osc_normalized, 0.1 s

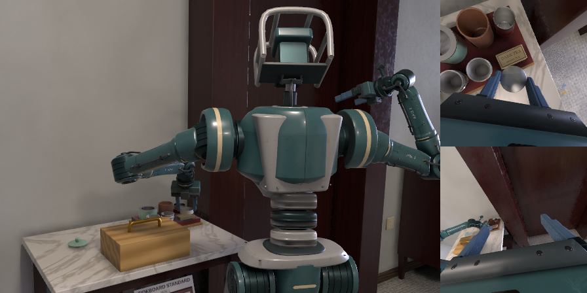R 293 -322 537, 82 46 -35, 45 -89 -10, 110. L 519 235 91, 41 -9 -91, -22 -98 0, 53. Base. Camera -1120 431 582, 97 -19 -14, -19 -98 2

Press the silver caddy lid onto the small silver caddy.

[0.000, 0.000, 0.000, 0.000, 0.000, 0.000, -1.00, 0.130, 0.019, 0.035, -0.004, 0.000, -0.110, 0.22, 0.000, 0.000, 0.000]
